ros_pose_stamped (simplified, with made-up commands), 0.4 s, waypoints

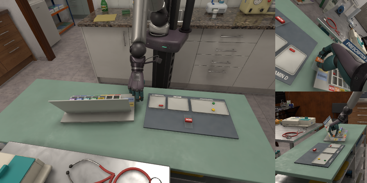R 547 121 880, 1 0 -100, 91 41 0, 14, tips 15 32 125, 24 61 126, 6 61 125, -10 41 58, -22 41 52. Base. Camera 988 385 1414, -61 -38 -69, -50 87 -4
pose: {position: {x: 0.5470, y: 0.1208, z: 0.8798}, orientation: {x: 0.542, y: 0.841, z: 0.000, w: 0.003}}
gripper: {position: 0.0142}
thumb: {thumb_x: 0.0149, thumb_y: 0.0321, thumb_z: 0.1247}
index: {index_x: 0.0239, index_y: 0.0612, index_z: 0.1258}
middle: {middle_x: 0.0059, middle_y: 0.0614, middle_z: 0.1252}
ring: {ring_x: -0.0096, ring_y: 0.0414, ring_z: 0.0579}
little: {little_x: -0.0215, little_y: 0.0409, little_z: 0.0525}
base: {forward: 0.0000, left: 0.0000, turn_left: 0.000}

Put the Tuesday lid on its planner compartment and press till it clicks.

pose: {position: {x: 0.5655, y: 0.0301, z: 0.8788}, orientation: {x: 0.519, y: 0.855, z: -0.001, w: -0.001}}
gripper: {position: 0.0000}
thumb: {thumb_x: 0.0159, thumb_y: 0.0401, thumb_z: 0.1226}
index: {index_x: 0.0232, index_y: 0.0569, index_z: 0.1248}
middle: {middle_x: 0.0057, middle_y: 0.0581, middle_z: 0.1239}
ring: {ring_x: -0.0098, ring_y: 0.0409, ring_z: 0.0582}
little: {little_x: -0.0213, little_y: 0.0409, little_z: 0.0524}
base: {forward: -0.0001, left: 0.0001, turn_left: 0.000}
